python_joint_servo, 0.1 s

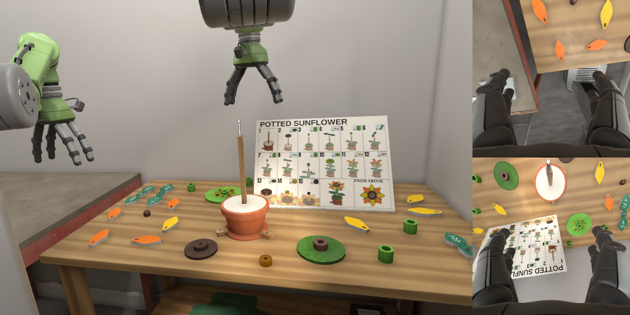R joints -20 43 43 23 126 140 56, 632 7 350, 0 0 -100, 0 100 0, 126, tips 18 -74 147, 18 74 147, -18 74 147, -18 -74 147. L joints 42 -38 80 73 64 -153 112, 325 421 246, 0 0 -100, 0 -100 0, 126, tips 18 74 147, 18 -74 147, -18 -74 147, -18 74 147. Torso joints 792. Base. Camera -139 -275 402, 88 40 -26, 39 -92 -7
right.servo_j([-0.351, 0.744, 0.753, 0.408, 2.196, 2.448, 0.977])
right.gripper.move(0.126)
right.move_thumb(0.018, -0.074, 0.147)
right.move_index(0.018, 0.074, 0.147)
right.move_middle(-0.018, 0.074, 0.147)
right.move_ring(-0.018, -0.074, 0.147)
left.servo_j([0.737, -0.670, 1.395, 1.279, 1.122, -2.668, 1.955])
left.gripper.move(0.126)
left.move_thumb(0.018, 0.074, 0.147)
left.move_index(0.018, -0.074, 0.147)
left.move_middle(-0.018, -0.074, 0.147)
left.move_ring(-0.018, 0.074, 0.147)
torso.move(0.792)
base.move(0.000, 0.000, 0.000)

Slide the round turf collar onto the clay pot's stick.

right.servo_j([-0.345, 0.731, 0.768, 0.410, 2.194, 2.454, 0.968])
left.servo_j([0.731, -0.683, 1.403, 1.286, 1.122, -2.671, 1.962])
base.move(0.009, 0.026, 0.001)
